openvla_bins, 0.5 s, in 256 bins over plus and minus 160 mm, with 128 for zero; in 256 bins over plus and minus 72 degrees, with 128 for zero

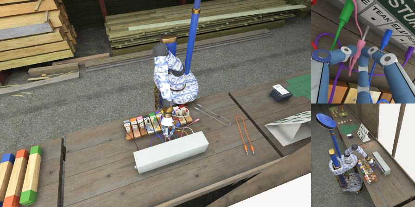R 83 231 1137, 0 95 31, -95 10 -30, 5, tips 0 -21 146, 6 1 148, -3 2 146. Base. Camera 1092, -3 -64 -77

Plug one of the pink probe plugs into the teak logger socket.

129 130 127 128 128 128 21 128 123 131 133 131 134 123 131 133 128 128 128
